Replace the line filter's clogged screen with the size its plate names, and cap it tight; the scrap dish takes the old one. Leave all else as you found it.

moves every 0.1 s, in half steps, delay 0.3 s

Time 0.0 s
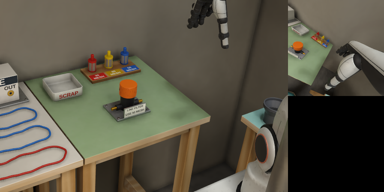C533 R565653587500600501445500584136t521485675i530648677m506649678r482650673l460647646e605588460

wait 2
Ri501500500m501500500r500485502l500497502
Ri503500500m502500500r501441491l502469509
Rm503500500r502417458l509424494
Ri502501500r503433425l510416454
Rr502471437l506449436
Rl501487453
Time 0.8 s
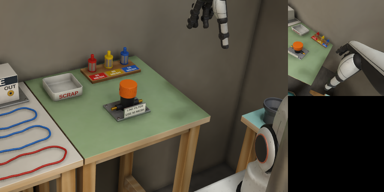C533 R565653587500600501445500584136t521485675i532648677m507649678r483604669l462624654e605588460

Rr501500493l500501482
Ri501499500r500500497l501501493
R491504496500510500500t500506502i501494501m500494500l501501495
R475512491500526500500t500511501i500490500m500488500
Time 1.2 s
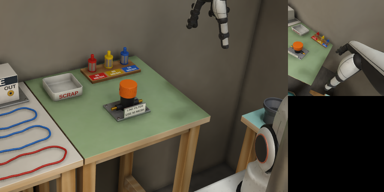C533 R565653587500600501445500584136t521484675i533648677m509649678r485557596l469554590e605588460

R464518489498538499500t500511501i500494499m500488500
R460520488498540499500t500511500i500496498m500488500
R458518487500540500500t500511500i500493499m500488500
R459520485500542500500t500512500i500489500m500488500
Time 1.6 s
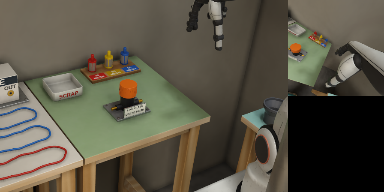C533 R561654586500600500456500590123t522493677i533636680m509640678r486557594l470555585e606588459

R457520486501544498500t500511500i500489500m500488500
R456520488501544498500t500511500i500488500m500489500
R456522488500546500500t500509500i500491500m500495500
R448526485500554500500t500502500i500496500m500496500
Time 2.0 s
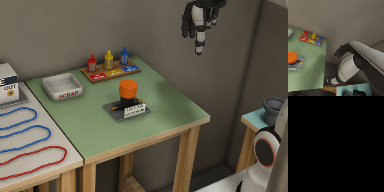C533 R553659583500600499487501599096t522507677i533626678m509624678r486557594l470555585e609588460

R439530484500562500500t500502500i500498500m500498500
R431534481498568499500t500502500i500498500m500497500r500501499
R428536479498574499500t500499500i501500500m501500500r500501500
R426538478498576499500t500501500i501500500m500501500
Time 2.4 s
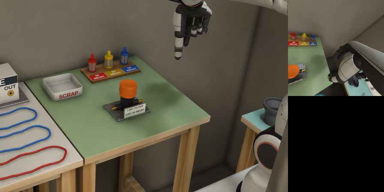C533 R542664580500600500526500597079t522516677i533616678m509616678r486557594l470555585e607587468

R426540478498576499500m500501500
R428540479497576498500
R426538478496576499500
R434536481496568502500i499500500
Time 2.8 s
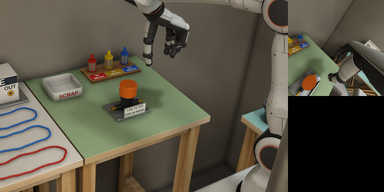C533 R525671576500600502573499568077t522517677i534615678m509615678r486557594l470555584e589589484

R446530484496558502500
R460522488496544502500
R471516490496532502500
R483510493496520502500
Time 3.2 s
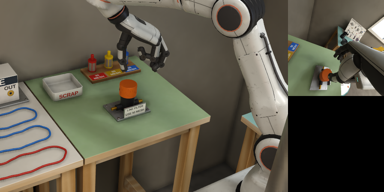C533 R510679571501600502598499521076t522518677i534616678m509615678r486557594l470555584e565600499

R491506496499514502500
R496502499499508502500
R498500499
hold
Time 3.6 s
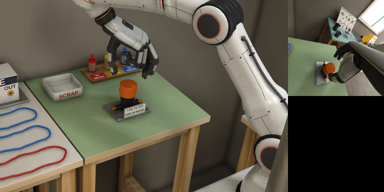C533 R504682570501600501600499499076t522518677i533616678m509615678r486557594l470555584e555608506

hold
hold
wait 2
R506498499
hold
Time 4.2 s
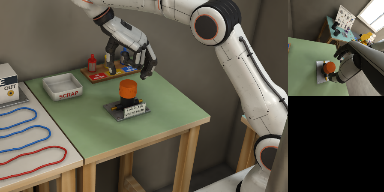C533 R503683569500600500600500496076t522518677i533616678m509615678r486557594l470555584e554610507

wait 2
R506504499500514500500t500504500i500496500m500496500
R509512497500530500500i500498500m500498500r500500499
R508524498500552500500t500514499i500493500m500493499r500500497l501501497
R507532497500570500500t500502500i500498500m500498500r501500500l501500500
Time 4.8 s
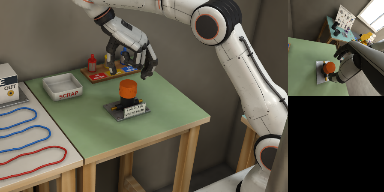C533 R503683569500600500600500496076t522518677i533616678m509615678r486557594l470555584e554609507

R506540499500582500500t500497500r500500501l500500501
R504538498499586502500m500502500
R503530499499586502500t500497500
R504520501499580502500
